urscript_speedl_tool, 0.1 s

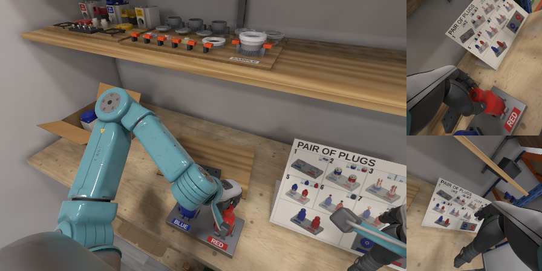R 266 326 122, 1 99 14, 80 -10 60, 96, tips 15 -12 123, 21 106 124, 4 106 125. L 67 519 290, 0 100 0, -72 0 -70, 33, tips 16 -22 124, 21 -71 126, 4 -69 125. Base. Camera 668, 0 65 76, 100 0 0

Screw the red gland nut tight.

speedl(in_tool([0.000, 0.000, 0.000, 0.00, 0.00, 0.00]), a=5) # right
rq_move(0) # right
set_thumb([0.000, 0.000, 0.000]) # right
set_index([0.000, 0.000, 0.000]) # right
set_middle([0.000, 0.000, 0.000]) # right
speedl(in_tool([0.008, 0.003, 0.002, -0.03, 0.02, 1.87]), a=5) # left
rq_move(207) # left
set_thumb([0.000, 0.000, 0.000]) # left
set_index([0.000, 0.000, 0.000]) # left
set_middle([0.000, 0.000, 0.000]) # left
set_base([0.000, 0.000, 0.00])
